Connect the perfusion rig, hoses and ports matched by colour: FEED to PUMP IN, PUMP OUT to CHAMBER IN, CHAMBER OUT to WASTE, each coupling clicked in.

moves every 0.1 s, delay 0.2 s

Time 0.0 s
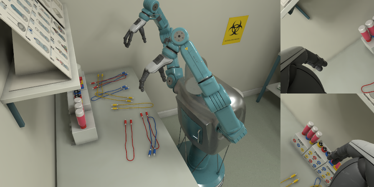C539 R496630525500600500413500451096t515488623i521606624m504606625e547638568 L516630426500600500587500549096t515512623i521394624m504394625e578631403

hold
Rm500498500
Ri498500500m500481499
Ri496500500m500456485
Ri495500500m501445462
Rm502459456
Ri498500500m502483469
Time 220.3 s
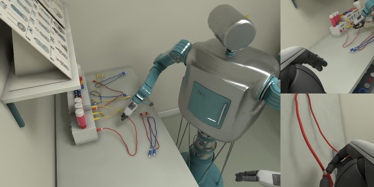C539 R476728470458589517455496411003t518534606i519558608m507545562e533668548 L608681344491592537598515487096t515512623i521394624m504394625e697624353

Rt501505498i501494497
Rt500504498i501495497
hold
hold
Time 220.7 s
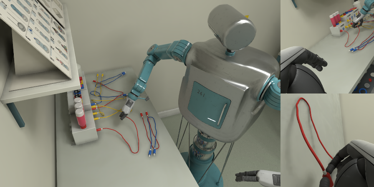C539 R474726469457590510467494406003t518534606i519558608m507545562e527660550 L608681344491592537598515487096t515512623i521394624m504394625e697624353

B498496500
B494485499
B488471498
R498501503499500499500 B483458497
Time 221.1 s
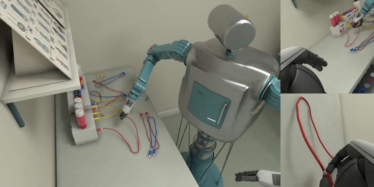C539 R473726471457590510466495406003t518534606i518558608m507545562e527660553 L608681346491592537598515487096t515512623i521394624m504394625e696624355

B480451497
B479451497
B482458498
B487469498
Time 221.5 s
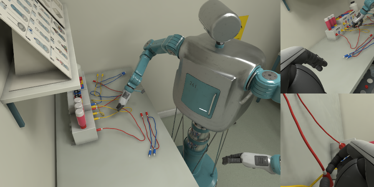C539 R466727493458590510466494406003t518534606i518558608m507545562e520660574 L599681367491593537598515486096t515512623i521394624m504394625e688624375

B493484499
hold
hold
hold
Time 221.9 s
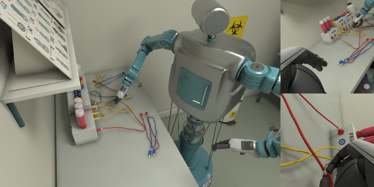C539 R463727503458590510465494406003t518534606i518558608m507545562e517660583 L596680377491593537598515486096t515512623i521394624m504394625e685624384

hold
hold
hold
hold
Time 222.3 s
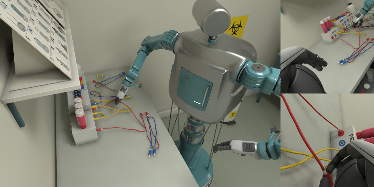C539 R463726502458590510465494406003t518534606i518558608m507545562e518660583 L596681376491592537598515486096t515512623i521394624m504394625e685624383

hold
hold
Re507507499
Re517518497
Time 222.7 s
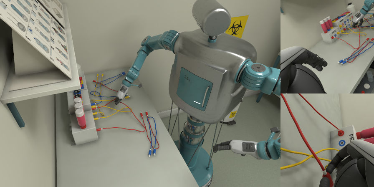C539 R463726502458590510465494406003t518534606i518558608m507545562e518660583 L596681376491592537598515486096t515512623i521394624m504394625e685624383

Re525526494
Re528528491
Re528528488
Re528529484
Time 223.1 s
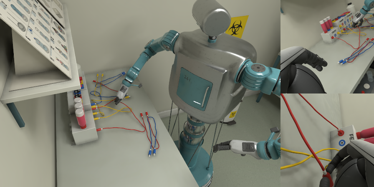C539 R463726502458590510465494406003t518534606i518558608m507545562e524666582 L596681376491592537598515486096t515512623i521394624m504394625e685624383

Re529530480
Re529529476
Re527528472
Re526527469
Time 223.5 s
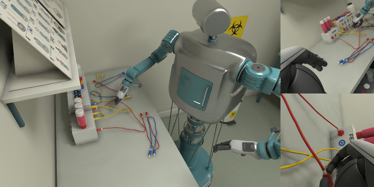C539 R463726502458590510465494406003t518534606i518558608m507545562e538681573 L596681376491592537598515486096t515512623i521394624m504394625e685624383

Re518519476
hold
hold
R500500500
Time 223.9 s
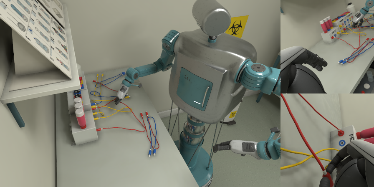C539 R463726502458590510465494406003t518534606i518558608m507545562e546688565 L596681376491592537598515486096t515512623i521394624m504394625e685624383

hold
hold
R492494498500495500500t500506498i501493496m500500501
R482488496500489501500t501507497i502491495
R467480495499481501500t501509497i502490495e448478517
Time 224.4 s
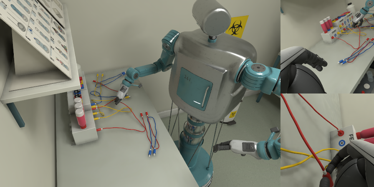C539 R463726502458590510466494406003t518534606i518558608m507545562e546688564 L596681376491592537598515486096t515512623i521394624m504394625e685624383

R456475493499475500500t501509496e433469516
R450476492499471500500t501510495i502490494m500500499e428465506
R450483492498470500500t500512494i502488493e435472491
R458494492498473500500t501514493i503486491
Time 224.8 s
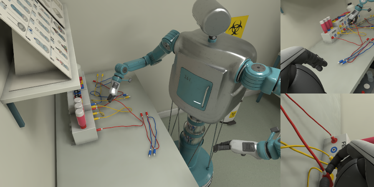C539 R445717498456590494500494400003t518534607i519558608m507545563e519676570 L596681376491592537598515486096t515512623i521394624m504394625e685624383

R468505493498479500500t501516492i503485490
R480510494499487501500t502518490i504483488
R488509496499494501500t502519489i504482487
R495506498t502518490i504483488
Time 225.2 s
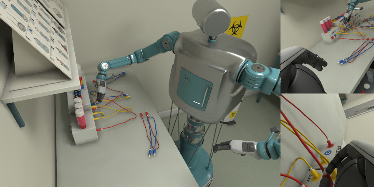C539 R431717495460589479531491405003t517534607i518558608m507545562e502672560 L596681376491592537598515486096t515512623i521394624m504394625e685624383

Rt501514493i503486491
Rt501509496i502490494m500501499
hold
hold
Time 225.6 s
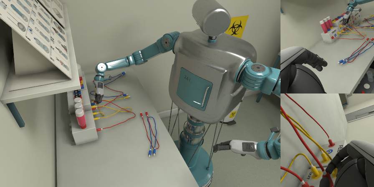C539 R430719494460589478532491406003t518534607i518558608m507545562e501673558 L596681376491592537598515486096t515512623i521394624m504394625e685624383

R497500499500499501500m500499501
R495500498499499502500
R494500497499499502500
R494499498
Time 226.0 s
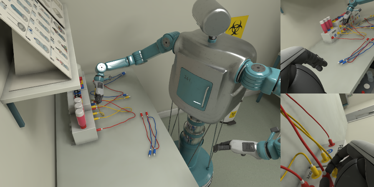C539 R429719494459589477533491406003t518534607i519558608m507545562e501673558 L596681376491592537598515486096t515512623i521394624m504394625e685624383

R494499498
R494499498
Rt500510495
Rt500512494i502488493
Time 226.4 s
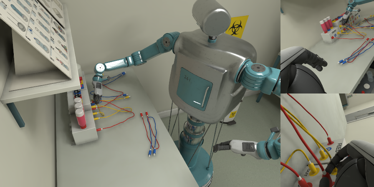C539 R427718493459588477534491406003t518534607i519558608m507545562e499673556 L596681376491592537598515486096t515512623i521394624m504394625e685624383

Rt500514493i502486491
Rt500516492i502485490
Rt501518490i502483488
R498500499t501519489i502482487
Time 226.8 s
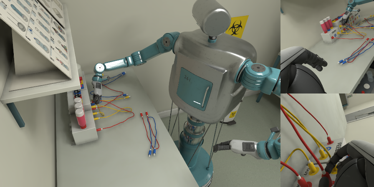C539 R427718493458588477534491406002t519534607i520557608m507545562e499673555 L596681376491592537598515486096t515512623i521394624m504394625e685624383

hold
Rt502521487i504481486
R495499500t503528480i506475479
R492499499t503529479i506474478
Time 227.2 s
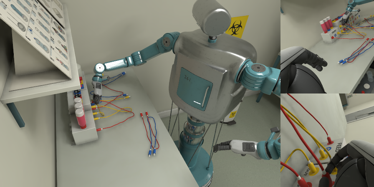C539 R427718493459588477534491406002t519534607i519557608m507545562e499673555 L596681376491592537598515486096t515512623i521394624m504394625e685624383

R489498499t503529479
R489498499
R488497499i506473477
R485496499t501527481
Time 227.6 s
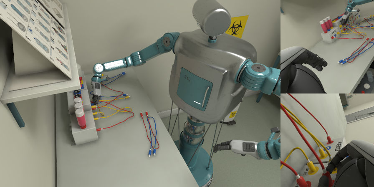C539 R425719492459588476535491407000t521536606i519558608m507545562e497673553 L596681376491592537598515486096t515512623i521394624m504394625e685624383

R484496498t501527480i506473478
R483495498
R484495498
hold
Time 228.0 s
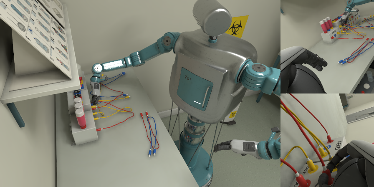C539 R424719492460589476535491407000t524537604i519558608m507545562e496672551 L597681376491592537598515486096t515512623i521394624m504394625e685624383

R489496500
R495497501
R497498501
R499499501
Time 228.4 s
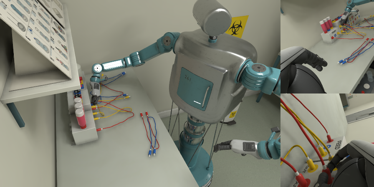C539 R424719492459588476535491407000t524538604i519558608m507545562e497673552 L597681376491592537598515486096t515512623i521394624m504394625e685624383

R499499501
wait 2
R499499500t499516490i504481488
R500499499500500500500t500503499i501496499
R500500499t500499500i500501500
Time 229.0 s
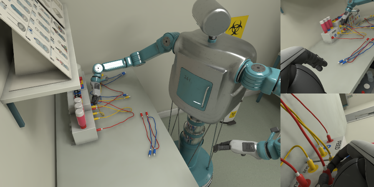C539 R425719492459588476534491406000t523538605i518558609m507545562e497673553 L596681376491592537598515486096t515512623i521394624m504394625e685624383

R500500500t500499500
R503501501501501497500t500499499i500502499
R506501503502501495500t500498500i500502499
R508501503503501493500t498495501i499505499m500499503
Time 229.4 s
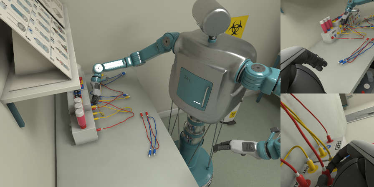C539 R425719492460588477534491406003t523534605i518561609m507545562e497673553 L596681376491592537598515486096t515512623i521394624m504394625e685624383

R508501504503501493500t496494502m500499506
R505500503t496497501i500502500m499500507
R502500501m499500506
Rt498501500m500500506
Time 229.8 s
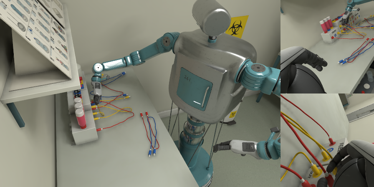C539 R428719494467592480532491406010t520529607i517565608m507544568e497672554 L596681376491592537598515486096t515512623i521394624m504394625e685624383

hold
Rt499500500
hold
hold
hold
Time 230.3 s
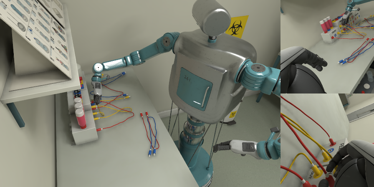C539 R428719494467592480532491406010t518530607i518565608m507544574e497672554 L596681376491592537598515486096t515512623i521394624m504394625e685624383

R501500499
hold
R500500500
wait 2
Rt500505500i500494500
R500501501
Ri501494500
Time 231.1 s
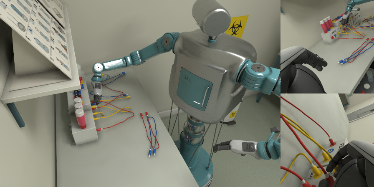C539 R428719493467592480532491406008t518530607i518563608m507544574e497672554 L596681376491592537598515486096t515512623i521394624m504394625e685624383

Ri501494500
Rt500501500i501494500
Rt500502499i501494499
Rt500503500i500499499
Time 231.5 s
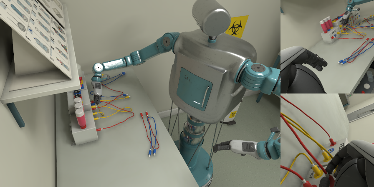C539 R428719494467592480532491406000t518535607i519555609m507544574e497672554 L596681376491592537598515486096t515512623i521394624m504394625e685624383

R499500500t500500499i500498498
R497499499t501504498i501494497m500500498
R496499498t501507496i502490495m500500497
R495499499t501509495i502490494m500500497
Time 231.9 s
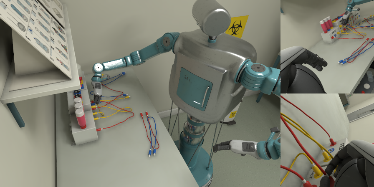C539 R428720494467592480532491406000t518535606i519554608m507544573e497672554 L596681376491592537598515486096t515512623i521394624m504394625e685624383

Rt500510495i500490494m500500497
Rt500511495i500489494m500500497
R497498499m500500497
Rm500500497
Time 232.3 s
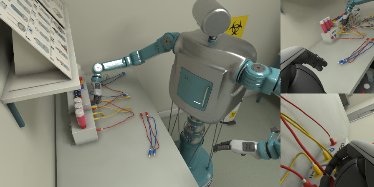C539 R428720494467592480532491406000t519536605i520552607m507544570e497672554 L596681376491592537598515486096t515512623i521394624m504394625e685624383

Ri502489493m500500497
R495498499t501516491i503485489m500500497
R492498498t501517490i503484488m500500497
R489497497
